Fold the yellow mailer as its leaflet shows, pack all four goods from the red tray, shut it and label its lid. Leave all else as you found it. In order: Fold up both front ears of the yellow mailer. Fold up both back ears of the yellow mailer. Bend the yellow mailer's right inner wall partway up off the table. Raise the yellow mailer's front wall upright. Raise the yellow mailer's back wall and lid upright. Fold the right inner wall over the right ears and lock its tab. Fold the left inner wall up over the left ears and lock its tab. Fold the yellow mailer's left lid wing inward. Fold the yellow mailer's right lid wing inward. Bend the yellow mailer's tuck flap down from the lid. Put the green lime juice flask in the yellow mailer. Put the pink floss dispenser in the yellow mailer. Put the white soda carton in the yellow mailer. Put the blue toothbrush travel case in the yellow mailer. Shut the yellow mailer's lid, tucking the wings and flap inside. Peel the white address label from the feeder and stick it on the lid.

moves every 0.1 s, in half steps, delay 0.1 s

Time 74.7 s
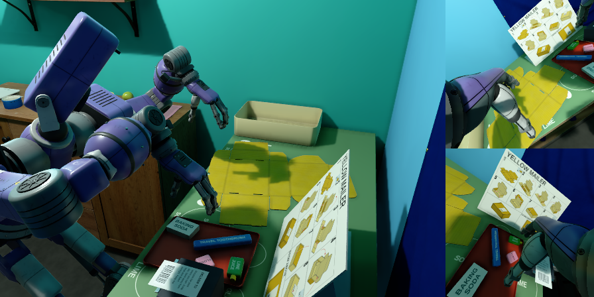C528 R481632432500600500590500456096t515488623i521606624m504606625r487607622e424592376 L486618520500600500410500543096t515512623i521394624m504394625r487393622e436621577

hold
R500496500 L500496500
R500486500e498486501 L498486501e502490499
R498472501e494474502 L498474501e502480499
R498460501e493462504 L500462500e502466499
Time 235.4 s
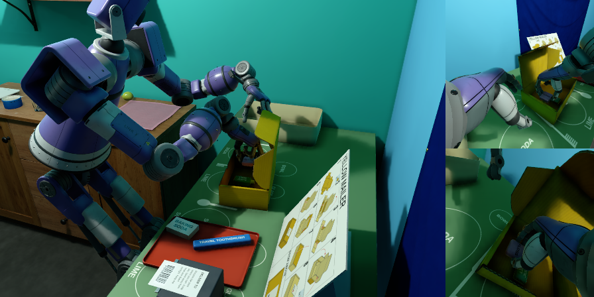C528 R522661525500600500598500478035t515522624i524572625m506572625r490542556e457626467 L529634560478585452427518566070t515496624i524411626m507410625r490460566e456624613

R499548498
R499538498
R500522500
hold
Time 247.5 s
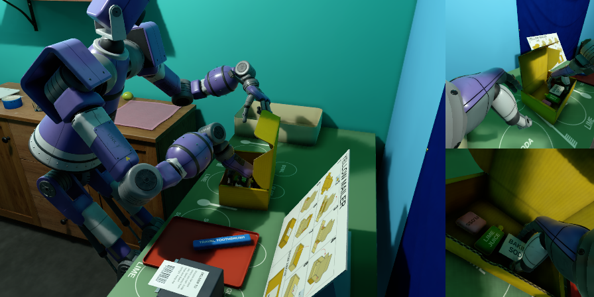C528 R515669496495600501598505479054t514512625i524581626m506582626r490542557e447626440 L529634560478585452427518566070t515496624i524411626m507410625r490460566e456624614

Rm500501500r500499504
R500498500r500499505
R500492500r500498506
R500466500r500499505
R500438500
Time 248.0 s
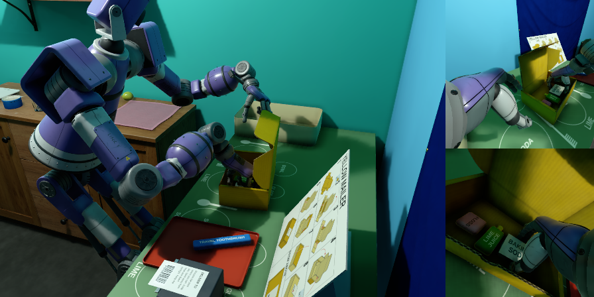C528 R515667496495600501598505479055t514512625i524582626m506582626r490540563e448626440 L529634560478585452427518566070t515496624i524411626m507410625r490460566e456624614

R500414500r500500502e527470495
R499404496498496501500e530464489
R493424483500484503500e516466473
R488448471498470504500
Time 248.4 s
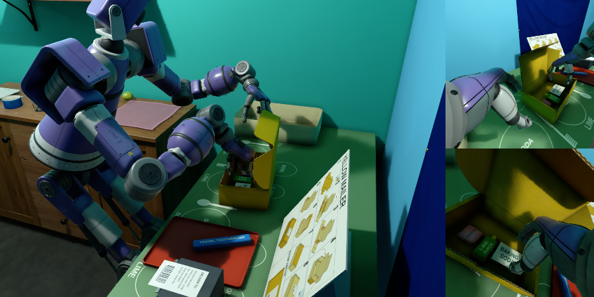C528 R515649495495600501598505481055t514512625i524582626m506582626r490540566e452619437 L529634560478585452427518566070t515496624i524411626m507410625r490460566e456624613

R485474465500464506500
R484490464500464506500
R483498462500464506500
R484500464500464506500
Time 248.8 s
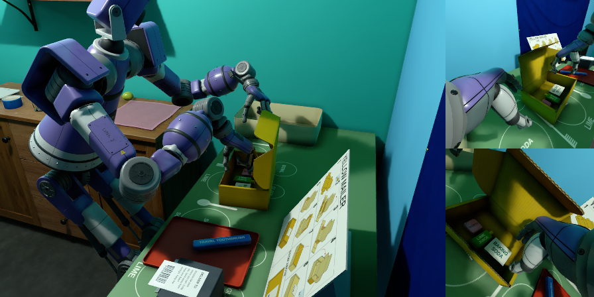C528 R511644487491600498599509507055t514512625i524582626m506582626r490540566e448615426 L529634560478585452427518566070t515496624i524411626m507410625r490460566e456624613

R484502464500464506500
R485500462498464504500
R485502462500464503500
R485504462501464504500
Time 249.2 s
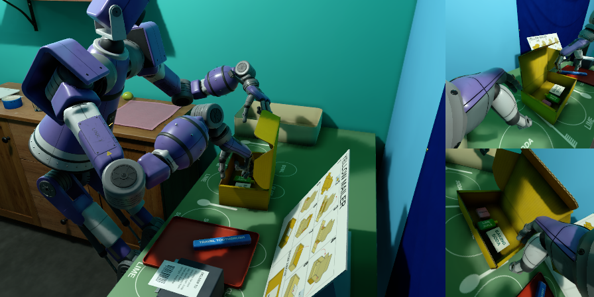C528 R508644479489599494593513533055t514512625i524582626m506582626r490540566e441611418 L529634560478585452427518566070t515496624i524411626m507410625r490460566e456624613

R487504461501464504500
R488504460500464503500
R488506460501464502500
R488508460503464500500
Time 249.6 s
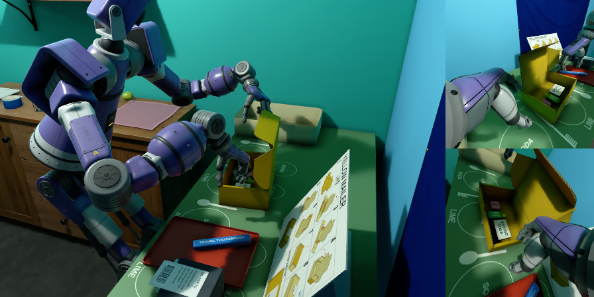C528 R505645471488599492581514557055t514512625i524582626m506582626r490540566e436607411 L529634560478585452427518566070t515496624i524411626m507410625r490460566e456624613

R488508460503464500500
R490508458503462500500
R491508460503462500500
R493510458504464499500
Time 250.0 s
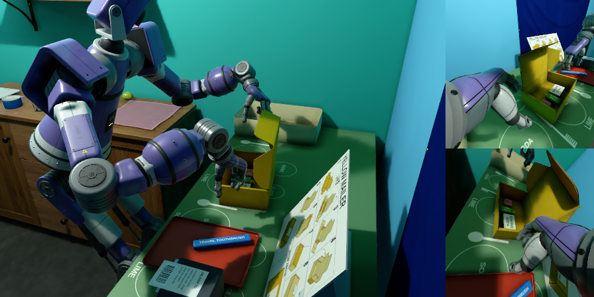C528 R503647462491599491562512578055t514512625i524582626m506582626r490540566e431604408 L529634560478585452427518566070t515496624i524411626m507410625r490460566e456624614

R493510458504464499500
R493512456504462499500
R494510460506464498500
R493512458506464498500
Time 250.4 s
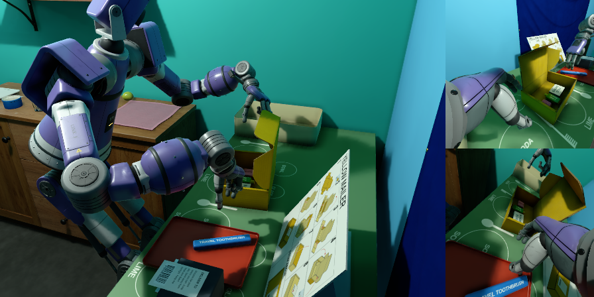C528 R501649453494600493538509592055t514512625i524582626m506582626r490540566e429604406 L529634560478585452427518566070t515496624i524411626m507410625r490460566e456624614

R494512457506464498500
R496510459506464498500e508492501
R496510459505464496500
R496512456503464497500
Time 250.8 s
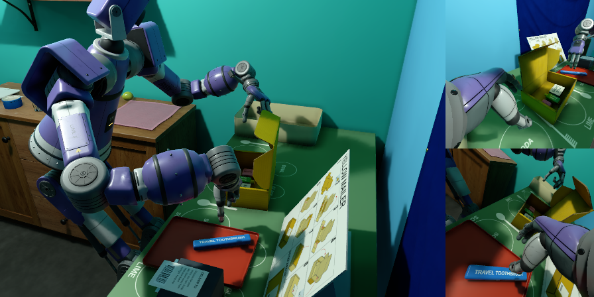C528 R500651444498600497512503599055t514512625i524582626m506582626r490540566e430602406 L529634560478585452427518566070t515496624i524411626m507410625r490460566e456624613

R496512459504464499500
R494510460504466499500
R497506476503478497500
hold
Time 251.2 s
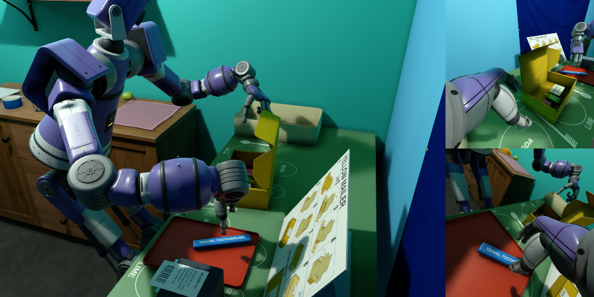C528 R499654435500600500488500599055t514512625i524582626m506582626r490540566e434602408 L529634560478585452427518566070t515496624i524411626m507410625r490460566e456624613

hold
hold
R500524500t501505500i500495500m500495500
R499548498
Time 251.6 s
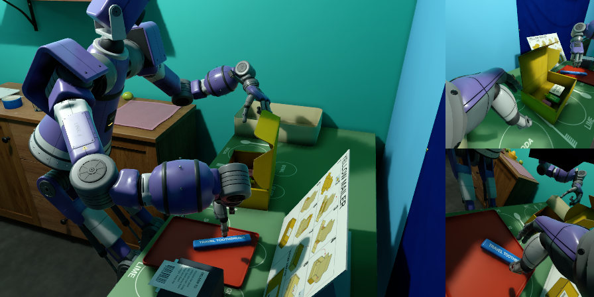C528 R499654435500600500486500599055t514512625i524582626m506582626r490540566e434603408 L529634560478585452427518566070t515496624i524411626m507410625r490460566e456624613

R500556500i500495500m500495500
R501548502i499499500m500499500
R500544500t500507499i499496499m500496499r500500499
R500538500t500501500i500499500m500499500r500500501
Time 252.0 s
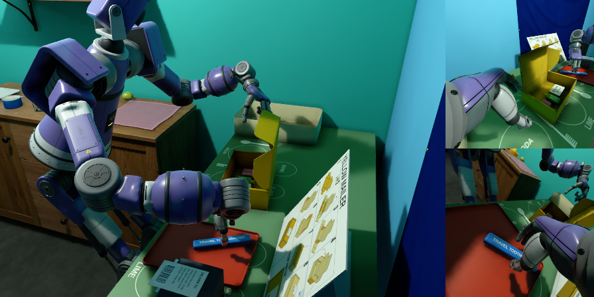C528 R499665435500600500486500599045t515517625i524577626m506577625r490540566e435607411 L529634560478585452427518566070t515496624i524411626m507410625r490460566e456624613

R498522501t500505499i500496499m500496499r500500499
Rt500498500i500501500m500501500r500500501
Rm500501500
hold
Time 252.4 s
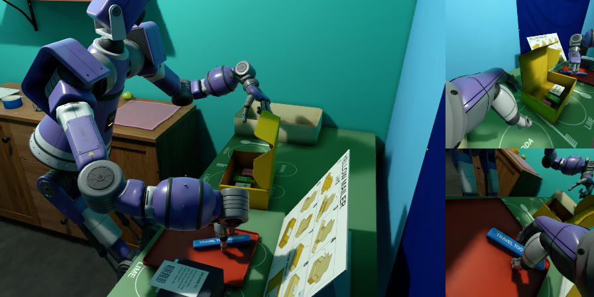C528 R499669435500600500486500599041t515519624i523575625m506575625r490540566e435608412 L529634560478585452427518566070t515496624i524411626m507410625r490460566e456624613

Rt500502500i500498500m500498500
Rt500508500i500492500m500492500
Rt500512500i500489500m500489500
Rt500511500i500489500m500489500
Rt500502500i500499500m500499500r500500499
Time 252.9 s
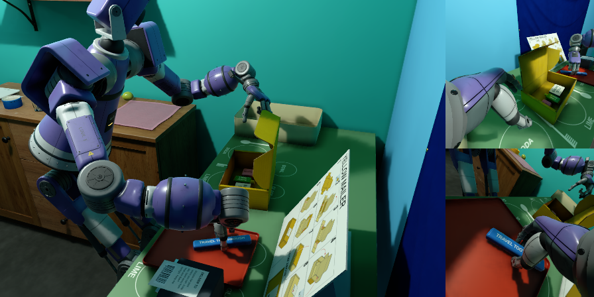C528 R499669435500600500486500599025t515527624i524567625m506567625r490540566e435608412 L529634560478585452427518566070t515496624i524411626m507410625r490460566e456624613

Rt501507498i500499499m500499498r500500497
Rt501513496i499497498m499496497
Ri499495498r500500497
Rt501512497i499492499m500492498r500500497
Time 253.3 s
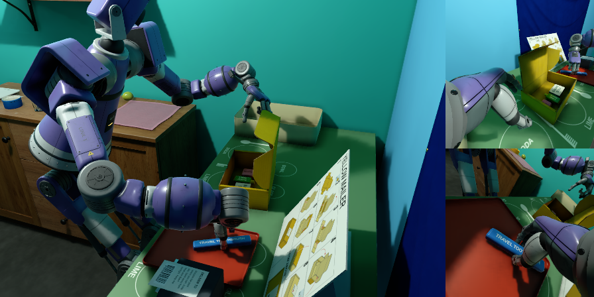C528 R499669435500600500486500599024t516529624i524567625m506567625r490540564e435608412 L529634560478585452427518566070t515496624i524411626m507410625r490460566e456624613

Ri499492499r500500497
Rr500500497
Rr500501497
R502498499
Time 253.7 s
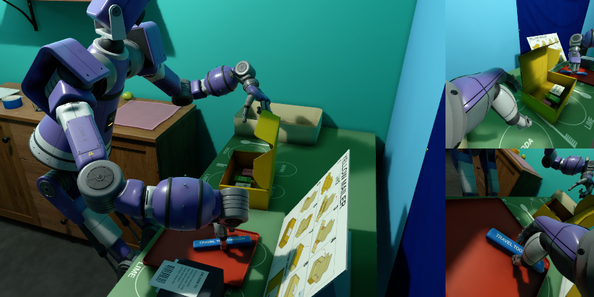C528 R499669435500600500486500599023t516528624i523566625m507566625r490540560e435608412 L529634560478585452427518566070t515496624i524411626m507410625r490460566e456624613

R502484499
R501468502t500513496m499494498r500501498
R499452508
R502440520e499478487
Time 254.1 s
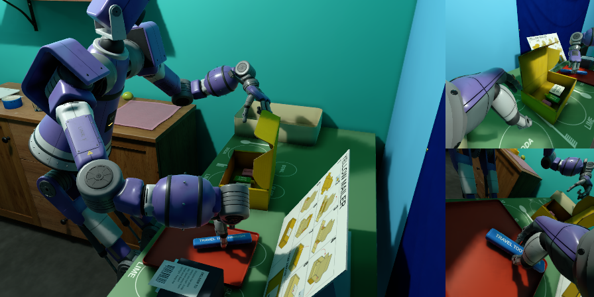C528 R499664435500600500486500599023t515528624i523566625m506566625r490542557e434606410 L529634560478585452427518566070t515496624i524411626m507410625r490460566e456624613

R505438536r500501499e505478490
R505440549
R505450549
R505460539501500502500
